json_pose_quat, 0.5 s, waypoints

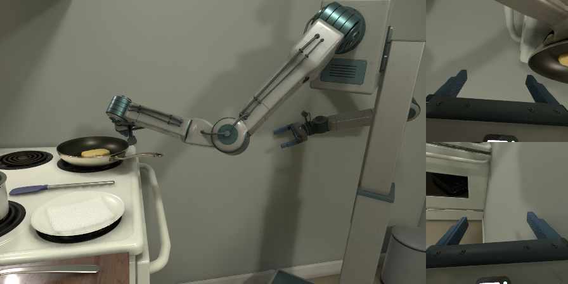R 335 -255 951, 78 48 -39, 60 -75 28, 110. L 689 336 1049, 31 -78 -55, 84 49 -23, 110. Camera -90 1184 1363, 46 -84 -29, -86 -50 5
{"right": {"position": [0.335, -0.255, 0.951], "rotation": [0.067, -0.758, -0.347, -0.548], "gripper": 0.110}, "left": {"position": [0.689, 0.336, 1.049], "rotation": [0.352, 0.387, 0.790, -0.321], "gripper": 0.110}}

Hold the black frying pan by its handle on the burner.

{"right": {"rotation": [0.067, -0.758, -0.347, -0.549]}, "left": {"position": [0.670, 0.351, 1.070], "rotation": [0.436, 0.559, 0.695, -0.121]}}
